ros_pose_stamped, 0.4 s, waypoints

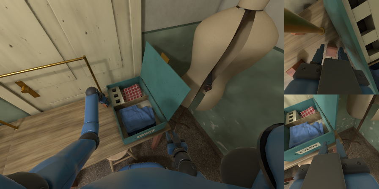R 304 -198 155, 86 0 -51, 0 -100 0, 30. L 640 251 46, 25 -10 -96, -38 -93 0, 48. Base. Head -6 53. Camera 104 -7 829, 60 -6 -79, -10 -100 0
right_pose: {position: {x: 0.3037, y: -0.1982, z: 0.1552}, orientation: {x: 0.869, y: 0.002, z: 0.495, w: 0.001}}
right_gripper: {position: 0.0295}
left_pose: {position: {x: 0.6402, y: 0.2509, z: 0.0465}, orientation: {x: 0.972, y: -0.192, z: 0.131, w: 0.025}}
left_gripper: {position: 0.0476}
base: {forward: 0.0000, left: 0.0000, turn_left: 0.000}
head: {pan: -0.099, tilt: 0.918}

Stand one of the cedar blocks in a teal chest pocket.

right_pose: {position: {x: 0.3033, y: -0.1982, z: 0.1553}, orientation: {x: 0.871, y: 0.001, z: 0.491, w: 0.002}}
left_pose: {position: {x: 0.6419, y: 0.2498, z: 0.0410}, orientation: {x: 0.972, y: -0.193, z: 0.131, w: 0.026}}
base: {forward: 0.0000, left: -0.0006, turn_left: -0.001}
head: {pan: -0.094, tilt: 0.918}
